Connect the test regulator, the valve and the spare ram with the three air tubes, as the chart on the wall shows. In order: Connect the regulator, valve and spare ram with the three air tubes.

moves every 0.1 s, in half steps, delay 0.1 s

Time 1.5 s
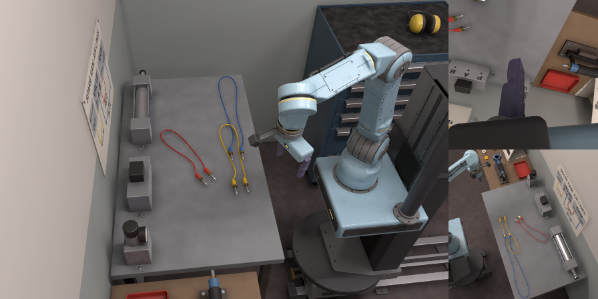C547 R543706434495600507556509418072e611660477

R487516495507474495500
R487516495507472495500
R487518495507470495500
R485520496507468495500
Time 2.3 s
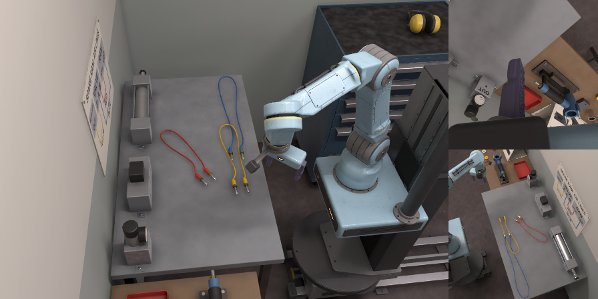C547 R536713432498599515587509452072e601663473

R481524497504462489500e472512490
R480526498503460488500e470512491
R478528499505458487500e466514493
R478528499505458487500e465516495
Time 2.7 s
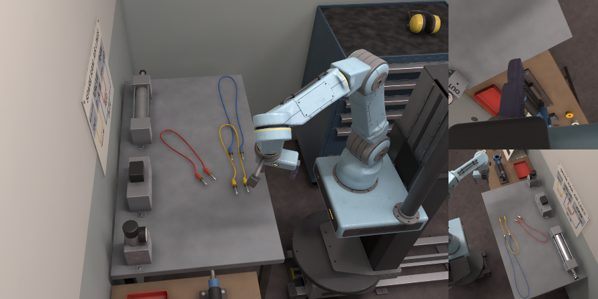C547 R532719431501598519598503480072e595666471

R478530501503456486500e466516497
R477530501502456484500e466516497
R475530502502456484500e464518498
R476530504500456485500e463520501
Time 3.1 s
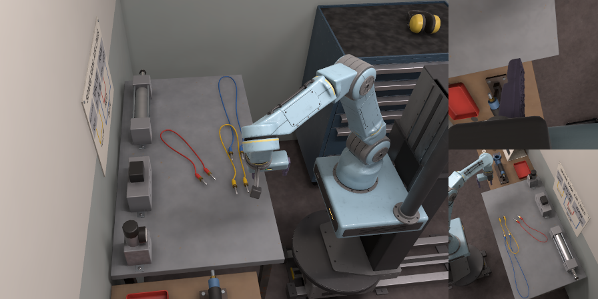C547 R527725431505597523599492513072e587669470

R476530506499454483500e464520503
R476532506498452481500e462520503
R475534507497452482500e459522507
R475532509494452481500e460524509
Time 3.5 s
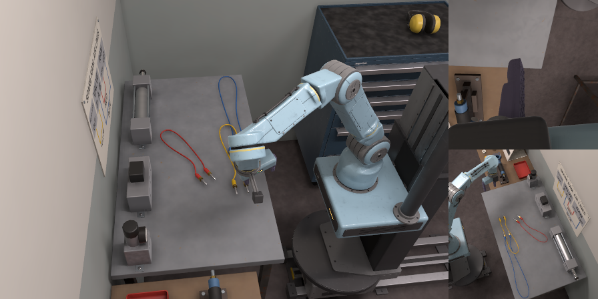C547 R521733432510596525584479550072e577675471

R475530509494452481500e461524510
R475530509494452481500e462524512
R474532511492452482500e461524515
R475532513489452481500e461524517
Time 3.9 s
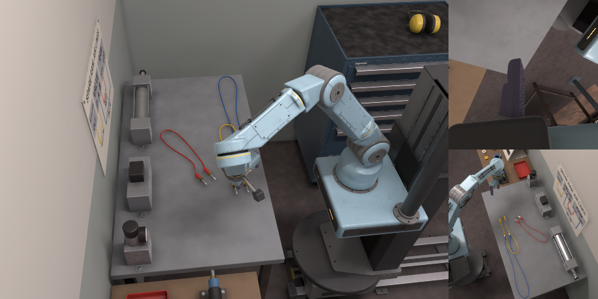C547 R516738434514596525560472575072e570679473

R474532516488452481500e462526519
R474530516488452481500e464528522
R477528517486452482500e464528522
R476528519486452482500e465528526
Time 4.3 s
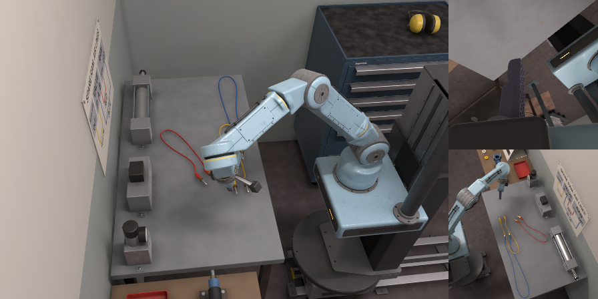C547 R510746437520595523519474595072e560686478

R476528519484454483500e466528528
R474528520482454484500e467528530
R475526522480454485500e470530531
R477524523481454486500e472530532
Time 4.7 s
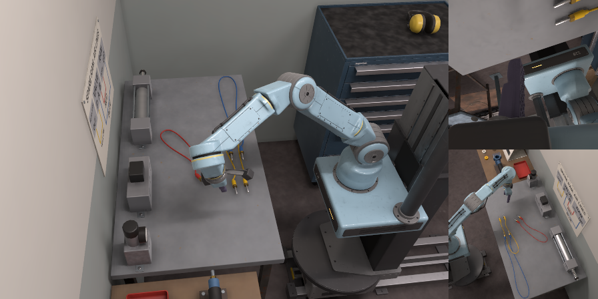C547 R504752441525595518482486597072e553693485

R478524525479454487500e474530535
R478522525477456488500e474528535
R477522527478458490500e475530537
R477522527476458491500e477530538
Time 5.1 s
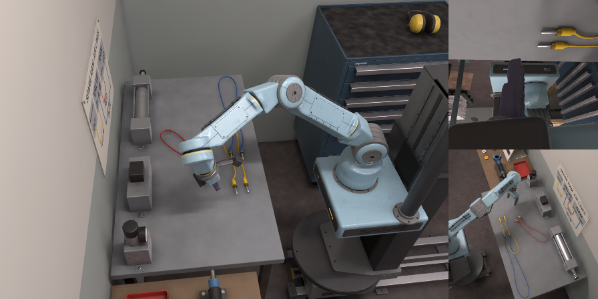C547 R500757446528595513452502588072e548698490

R478520529476460491500e479530537
R478518529475460493500e480530539
R480518528476462495500e484530539
R479518533474462496500e484530539
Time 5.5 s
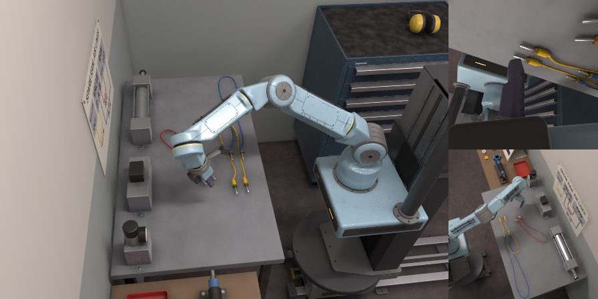C547 R495761452532595506429520567072e543704498

R479516533474462496500e488528538
R482514534475464498500e487530540
R483512531476466500500e491528541
R482514534475466502500e491528541
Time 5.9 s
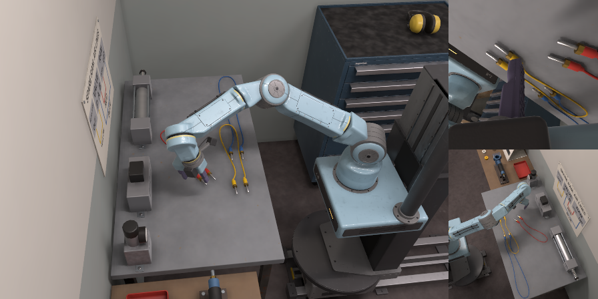C547 R490765460534594496413533535072e540712509

R482512534477468501500e492530536
R483510536477470501500e494528537
R485512535477472503500e496526537
R485510537476472506500e497526538
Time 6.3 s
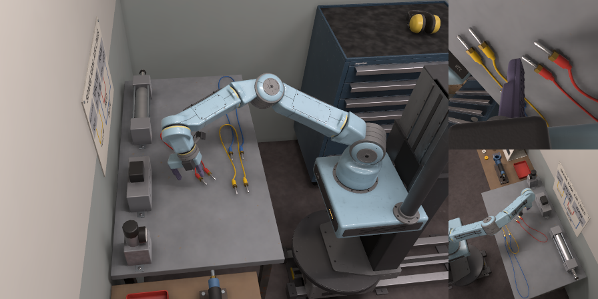C547 R487767467535593489407536510072e539717515

R486510534478474505500e500524535
R488508533479476507500e499522533
R488508532481478506500e500524530
R490508533481478506500e500524530
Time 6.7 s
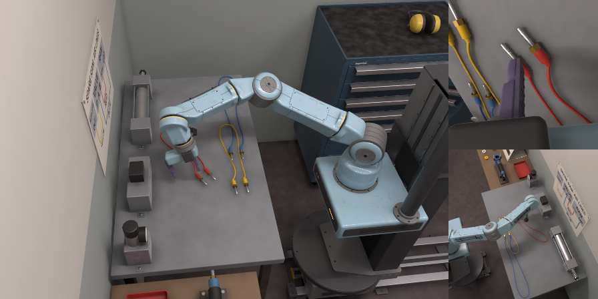C547 R483769474534592480406532485072e538722523

R491508530482480508500e503520532
R490506533483482507500e504520529
R491506530483482507500e502520525
R493506529483482507500e504518524
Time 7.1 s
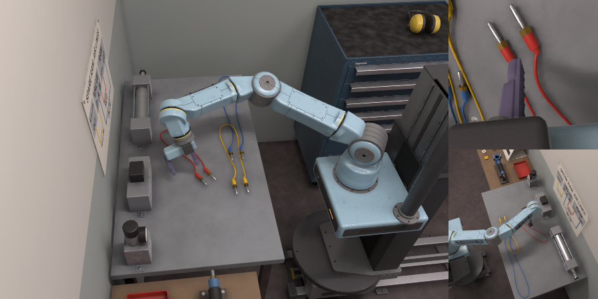C547 R481771481533590473409523467072e539727529

R495506528486484508500e501518523
R493504525488488507500e502516521
R495506524488488507500e502512519
R494506522490488507500e503514516
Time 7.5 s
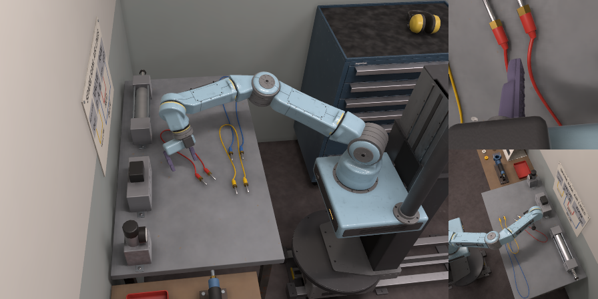C547 R480772487532589467412514454072e540731534

R495502519490490507500e503514516
R497502519492490506500e505512515
R498504516493492505500
R497504514493494505500
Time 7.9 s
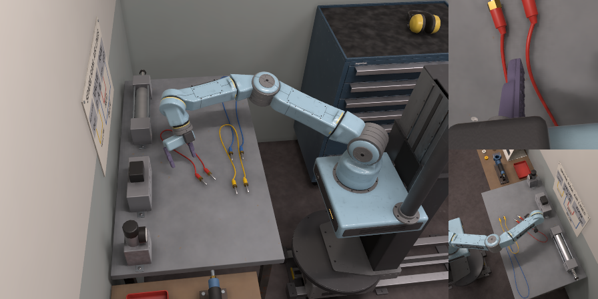C547 R479773492530588463417505445072e541734539

R497502512494494502500
R500500509496496502500
R500502504497496503500
R500502504
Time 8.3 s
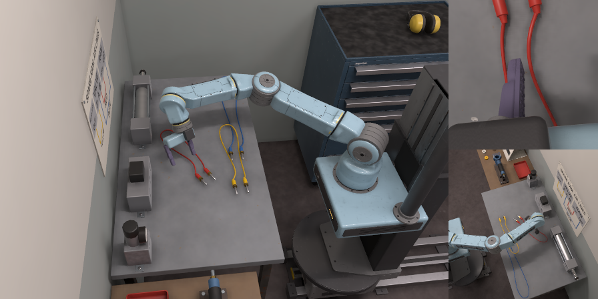C547 R478773494530587461419502442072e541735540

R499500503
hold
hold
hold
R505506487500498500460
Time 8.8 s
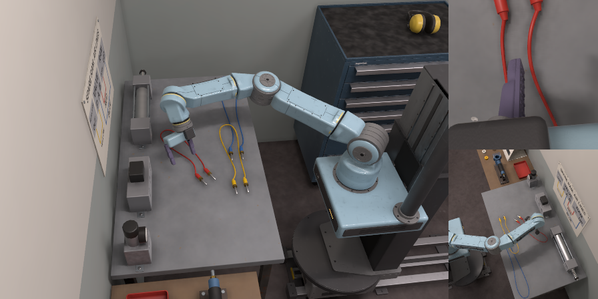C547 R478773495529587460419500441072e541735540

R511512476500498500460
R513512470501498502460e499514507
R514512472501498502460
R513514470500496500469
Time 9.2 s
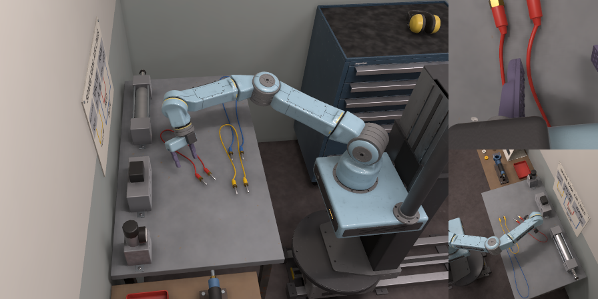C547 R481775490529587461420500440045e541737541

R511514471
R512518473501498502500
R512522477
R511524480
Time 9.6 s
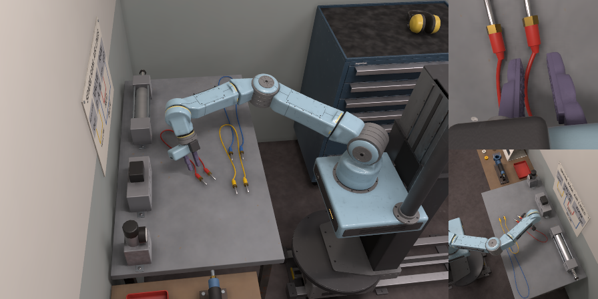C547 R483778485529588462421500438021e541738541

R508524483
R507520491
R505514496
R501508497
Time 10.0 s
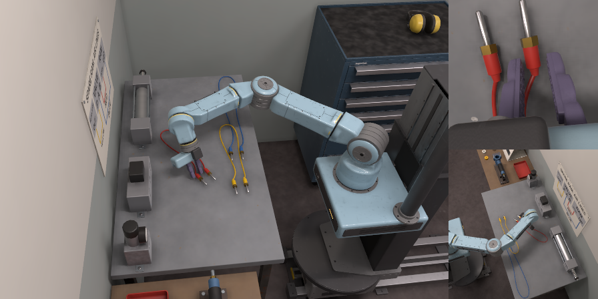C547 R485783481529588462421500438021e541742542

R501504497
hold
hold
R500500500500500500479
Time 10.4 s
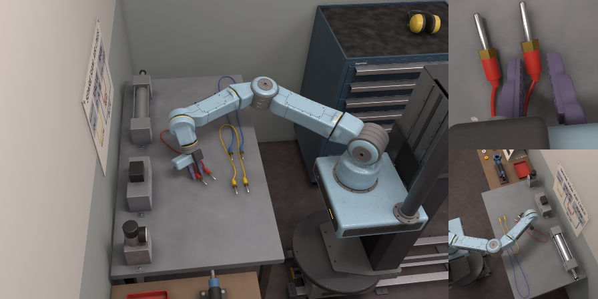C547 R485785481529588462421500438021e541742542

hold
hold
hold
hold
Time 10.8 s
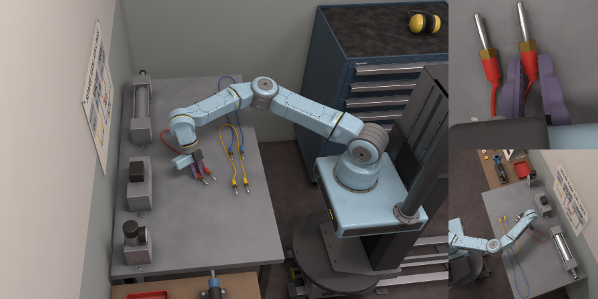C547 R485785481529588462421500438013e541742542

hold
hold
hold
R500478500502504499500e499494498
